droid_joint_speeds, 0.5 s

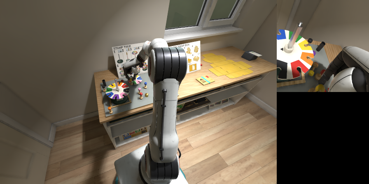R joints 24 23 90 22 69 -107, 659 -127 132, 0 0 -100, 71 70 0, 6, tips 21 45 176, 23 83 178, 9 62 95, -14 58 84, -30 57 76. Torso joints 400. Camera 14 120 688, 62 -31 -72, -44 -90 0

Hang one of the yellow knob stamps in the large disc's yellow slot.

[-0.32, 0.21, -0.42, -0.12, 0.11, 0.23, 1.00, 0.000, 0.000, 0.000, 0.000, 0.000, 0.000, 0.000, 0.002, -0.010, -0.002, 0.004, -0.005, -0.001, 0.002, -0.006, 0.000]
